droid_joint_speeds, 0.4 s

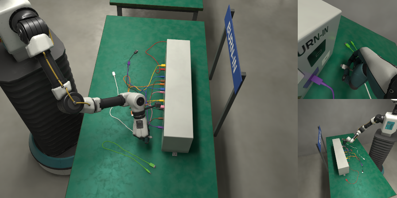R joints -11 45 76 8 -82 138, 247 -661 40, 20 -19 -96, -68 -74 0, 2, tips 18 34 106, 18 57 109, 7 45 62, -10 43 55, -22 42 50. Torso joints 439. Base. Camera -206 -1154 1344, 38 43 -82, 77 -63 3

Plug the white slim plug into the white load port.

[0.12, -0.06, -0.16, -0.17, 0.14, 0.07, 1.00, 0.000, 0.000, 0.000, 0.000, 0.000, 0.000, 0.000, 0.000, 0.000, 0.000, 0.000, 0.000, 0.000, 0.000, 0.000, 0.000, 0.000, 0.000, 0.000]
